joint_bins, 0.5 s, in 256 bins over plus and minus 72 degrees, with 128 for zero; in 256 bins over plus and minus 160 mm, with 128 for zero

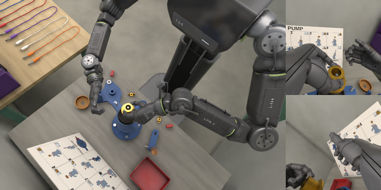R joints 15 38 -37 95 138 -29 -11, 485 -61 280, -13 99 0, 99 13 0, 0, tips 54 80 67, 20 68 88, 4 71 93, -11 65 89, -27 58 77. L joints 32 41 -59 128 18 -55 99, 446 0 294, 7 -74 -67, -100 -9 0, 16, tips 12 -19 104, 13 -59 105, 5 -37 53, -9 -35 47, -18 -35 43. Torso joints 816. Base. Camera 616 144 962, -34 -20 -92, -68 73 9

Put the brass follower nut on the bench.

128 128 128 128 128 128 128 0 128 128 128 128 128 128 128 128 128 128 128 128 128 128 128 144 154 121 128 186 154 86 4 128 128 128 128 128 128 128 128 128 128 128 128 128 128 128 128 128 128 128
